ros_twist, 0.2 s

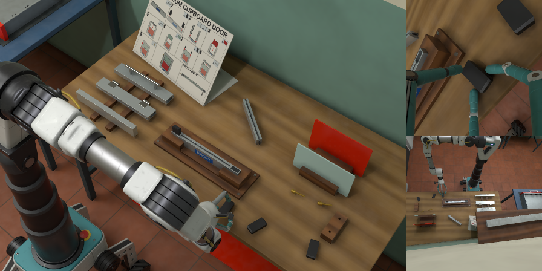R 352 -517 23, 69 5 -72, -72 -5 -69, 44, tips 0 -29 200, 24 14 200, -25 14 200. Base. Camera -391 -1022 1569, 48 38 -79, 62 -79 0

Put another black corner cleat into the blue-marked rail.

twist: {linear: {x: 0.000, y: 0.000, z: 0.000}, angular: {x: 0.00, y: 0.00, z: 0.00}}
gripper: {position: 0.008}
thumb: {thumb_x: 0.000, thumb_y: 0.062, thumb_z: 0.002}
index: {index_x: -0.100, index_y: -0.060, index_z: -0.010}
middle: {middle_x: 0.100, middle_y: -0.055, middle_z: -0.010}
cmd_vel: {linear: {x: 0.000, y: 0.000}, angular: {z: 0.00}}
